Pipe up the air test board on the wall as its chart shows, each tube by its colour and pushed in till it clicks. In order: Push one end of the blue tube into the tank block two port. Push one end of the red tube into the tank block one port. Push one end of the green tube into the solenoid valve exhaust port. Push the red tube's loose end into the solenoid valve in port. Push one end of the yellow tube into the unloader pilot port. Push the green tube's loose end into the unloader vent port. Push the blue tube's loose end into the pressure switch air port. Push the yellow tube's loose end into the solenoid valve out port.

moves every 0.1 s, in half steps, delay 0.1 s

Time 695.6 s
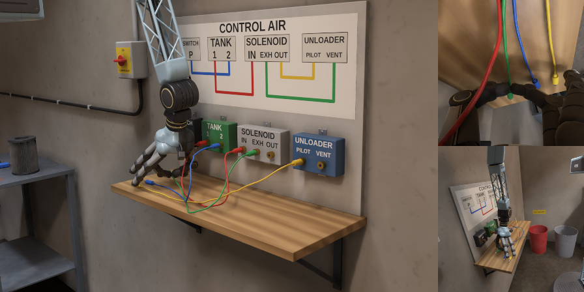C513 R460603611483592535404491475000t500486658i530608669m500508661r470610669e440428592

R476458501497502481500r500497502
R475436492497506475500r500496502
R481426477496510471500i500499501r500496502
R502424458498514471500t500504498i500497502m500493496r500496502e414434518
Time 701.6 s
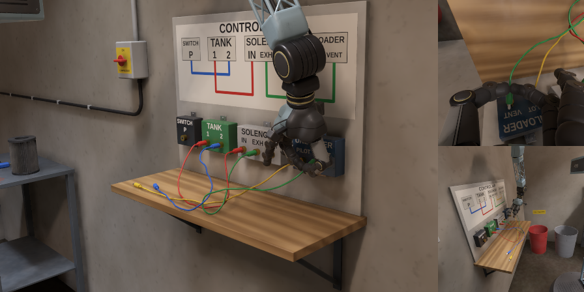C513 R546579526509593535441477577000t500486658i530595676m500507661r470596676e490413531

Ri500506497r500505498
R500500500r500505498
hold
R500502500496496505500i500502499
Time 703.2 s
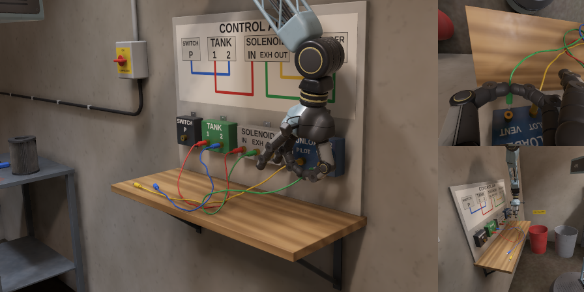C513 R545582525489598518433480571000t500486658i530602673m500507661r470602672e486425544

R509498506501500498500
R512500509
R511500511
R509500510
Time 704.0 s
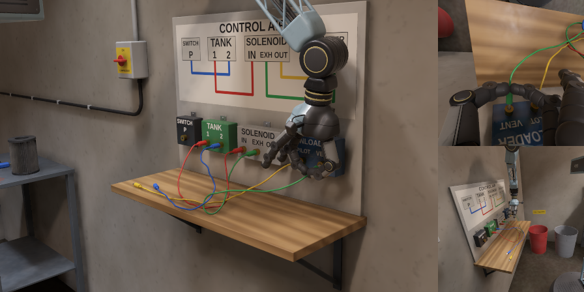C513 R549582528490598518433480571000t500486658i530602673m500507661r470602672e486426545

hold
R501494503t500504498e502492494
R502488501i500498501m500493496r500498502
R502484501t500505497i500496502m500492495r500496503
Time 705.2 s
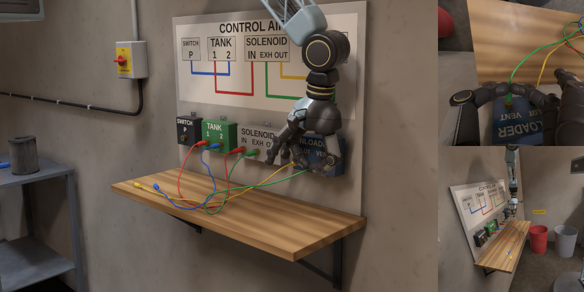C513 R550579529490598518433480571000t500486659i530595676m500507661r470595676e485424545

hold
hold
R508498507
R514496514
R520496521
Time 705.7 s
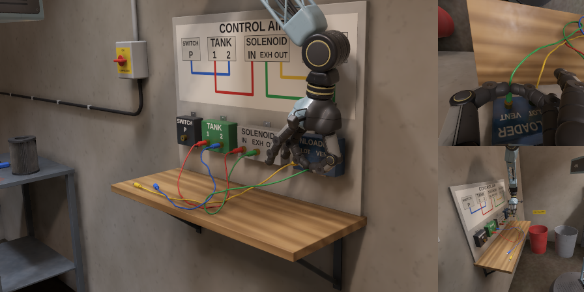C513 R550579529490598518433480571000t500486659i530595676m500507661r470595676e485424545

R523496524
R522494526
R524492527
R525492529
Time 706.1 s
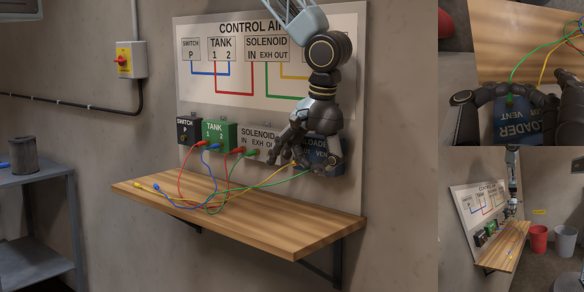C513 R551579529489598518433480572000t500486659i530595676m500507661r470595676e485426545

R521492523
hold
hold
R509496510501500498500
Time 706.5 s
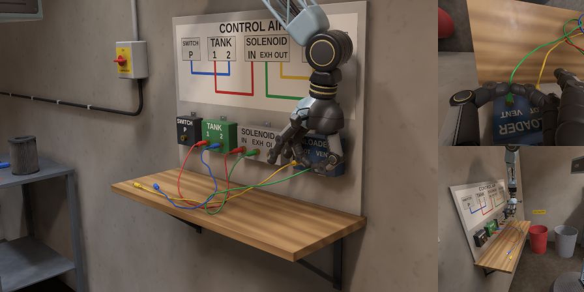C513 R551579530489598518434480572000t500486659i530595676m500508661r470595676e485426546

R500498500m500489493
R496498499500500500500t500503497i500508496m500495495r500507496
R496496499t500496499i500520489m500505498r500517491
R492488499t500491499i500522487m500513499r500528482
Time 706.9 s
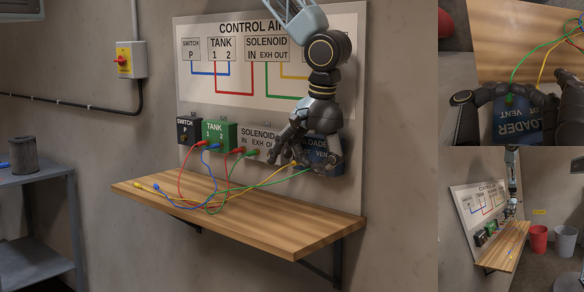C513 R551579530489598518434480572000t500486659i530596676m500507661r470596676e485425546

R484476496501496496500t500491500i500520487m500515500
R467468502504492491500t500492500i500514489m500511501r500514489
R446466511506486485500t500496500
R432472525507480481500t500499500m500501500e480414492
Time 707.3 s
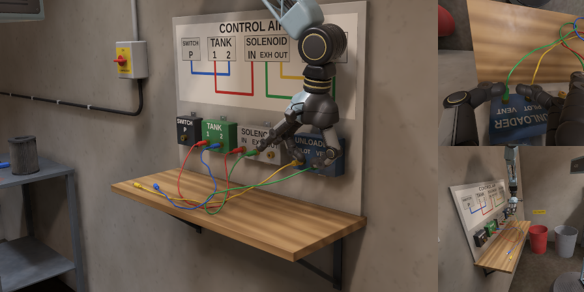C513 R549576530491598518432481571017t500478658i530619662m500519660r470621660e483418547

R426482531506476479500i500504496e486410471
R425490533506476479500
R429492534504476480500i500503497
R430496535502476484500i500503497
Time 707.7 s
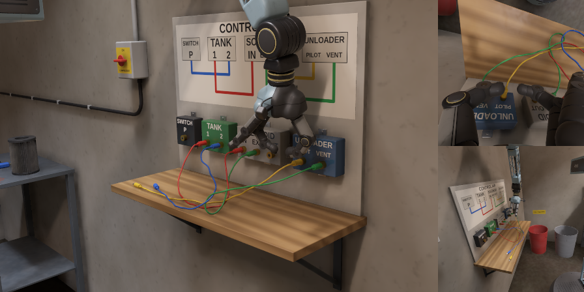C513 R535571535502597522420488559022t500476658i530621660m500522660r470624657e480400542

R429500539501474486500e477476519
R426502540501472486500i500503497e467488547
R422504545500470485500
R415506548497468486500i500503497
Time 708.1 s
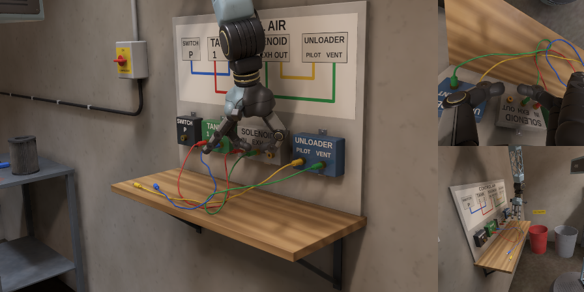C513 R520570543510596525410498544022t500476658i530620661m500522660r470624657e475394545

R406510553497464486500i500503497
R404514559496460488500i500503497
R403518561497460492500i500506494
R405520562496460494500
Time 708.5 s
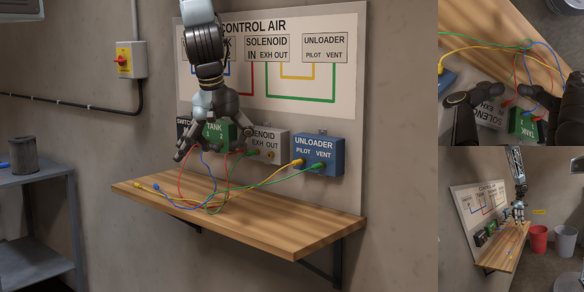C513 R499572555514595527402510516022t500476658i530618663m500522660r470624657e461396564

R408522560497458497500
R409524563496458500500
R412526564496458505500
R417532564497456507500
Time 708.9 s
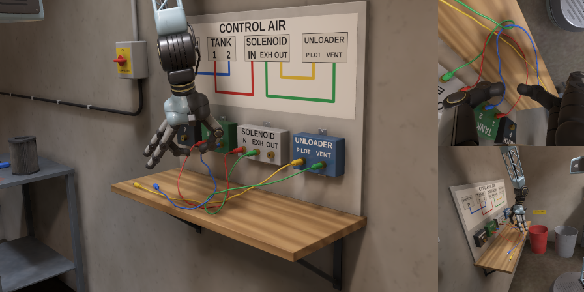C513 R479576568508596528402512486022t500476658i530619662m500522660r470624657e446401580

R421536564498456510500
R429540567499458514500
R435546567499458519500
R448550561501462520500
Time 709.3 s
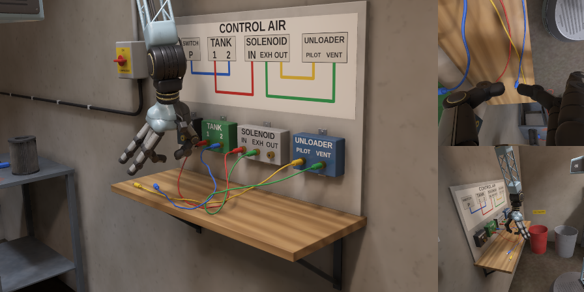C513 R462584582493596526411505455022t500476658i530619662m500522660r470624657e440406586

R460548557503466520500
R468542548502474518500
R476534538502480516500
R489522522501488509500
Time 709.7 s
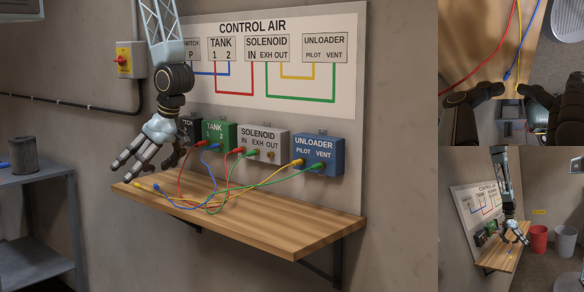C513 R452594594473594522425494434022t500476658i530619662m500522660r470624657e442416588

hold
hold
hold
R501514498501504498500t500501500m500499500
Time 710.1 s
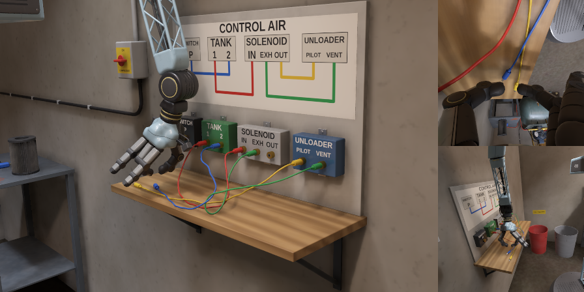C513 R450597596468593521429491430022t500476658i530619662m500522660r470624657e442420589

R500530494499508497500t500501499m500498499
R501542492495510496500t500503499i500503497m500495498r500498502
R501542496495510496500t500501500i500506495m500499500r500500499
R501536498497508497500t500502499i500504496m500496499r500499501
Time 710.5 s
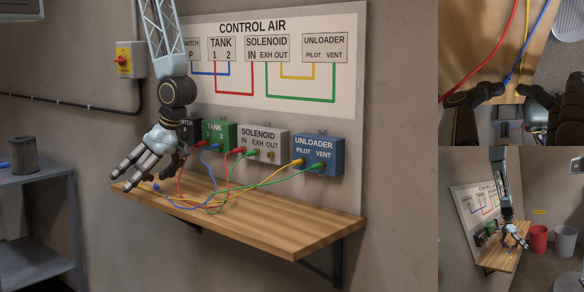C513 R450602595471593521425491434019t500477658i530619662m500520659r470624658e443425589

R501528498t500500501i500506494m500500501r500502498
R500518500t500504501m500497501r500503497
R500514500m500496501
Rt500504500i500502499
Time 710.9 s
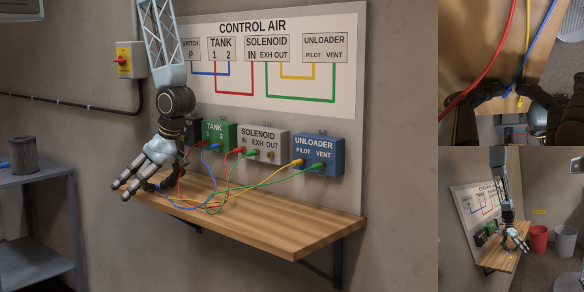C513 R451608595473594521423492437016t500479657i530623658m500518660r470622659e444430590

Rt500503501m500495500
Rt500503501m500495500
Rm500495500
Rt500500501m500495500
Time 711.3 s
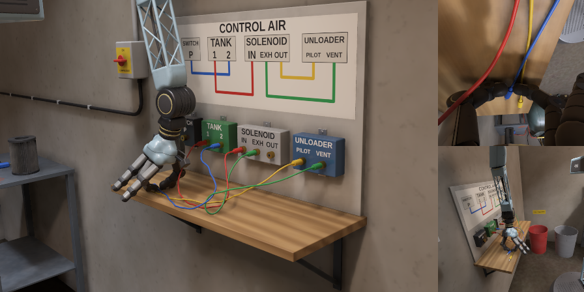C513 R451609595473594521423492437007t500483657i530625656m500513660r470621660e444430590

Ri500499501m500497498
R497498497t500503499i500496503m500494497r500501499
R495490496t500504499i500493506m500494496r500497503
R496476499t500505498i500492507m500494497r500494504
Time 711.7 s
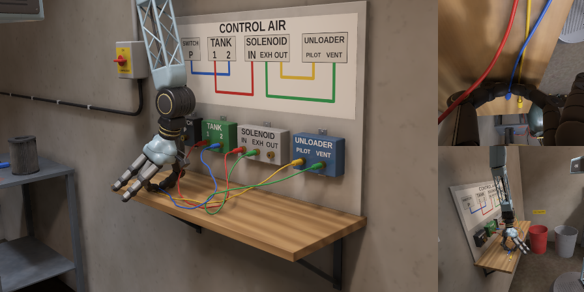C513 R451608595473594521423492437002t500483657i530624658m500508659r470621661e444430590

R498468499i500492506r500493505
R501476498t500503499i500492506m500497499r500493505
Ri500494505r500492505
Ri500493504m500497499r500492505
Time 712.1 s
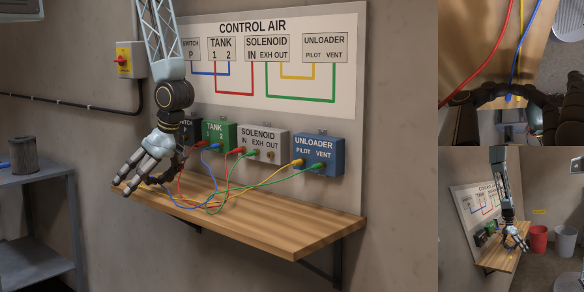C513 R450603595473594521423492437000t500485657i530614666m500507659r470613666e443425590

Ri500495503
R497498501500502500500i500497502r500495503
R493490508503512497500i500496502m500496498r500496502
R489482517505522493500
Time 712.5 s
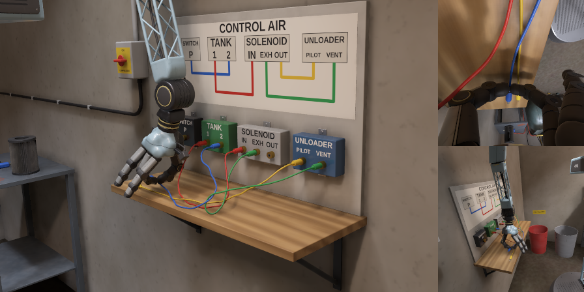C513 R450603595473594521423492437000t500485657i530608670m500508659r470605671e443425589

R485474522508532490500t500503499i500497501e475468509
R482468523510540491500i500497501e441474529
R483464526509546493500i500496502m500495497r500497501e429476532
R488462530509550495500t500504498i500494503m500494497r500495502
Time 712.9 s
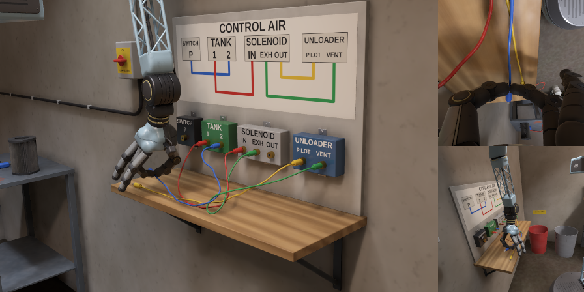C513 R448598599484594530410499456000t500485658i530604672m500508660r470602673e437420592

R493458529510552497500t500505497i500494503m500493496r500495503
R495458528507554503500i500495503m500492495r500496502
R499460530506554507500t500506497m500491495r500497502
R501462530504554512500i500498501
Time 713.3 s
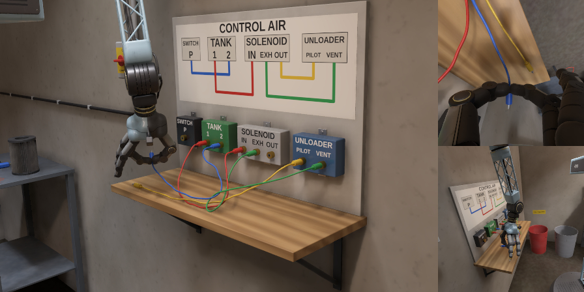C513 R446590605499592539400502492000t500486657i530597675m500507659r470597675e428412595

R507464531502552516500i500498501r500498501
R514466531499550519500m500491495
R518470531496550522500
R519474533492548525500
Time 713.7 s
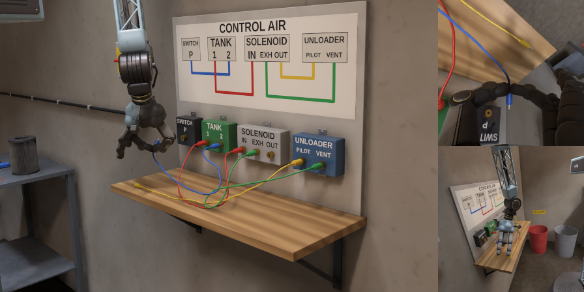C513 R448582612505592539405492531000t500486657i530595676m500507660r470595676e431403590

R524482531489544523500
R527488530488538521500
R523496524489528517500
R519502518493520512500
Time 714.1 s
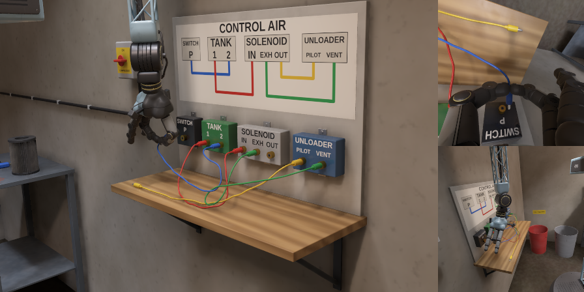C513 R452578619501595531423481561000t500486657i530595676m500507660r470595676e445398579

R513504511495512507500t500505498m500492496
R504502506499504504500t500503499m500495498
Ri500503499m500496498r500503499
Ri500505498r500505498
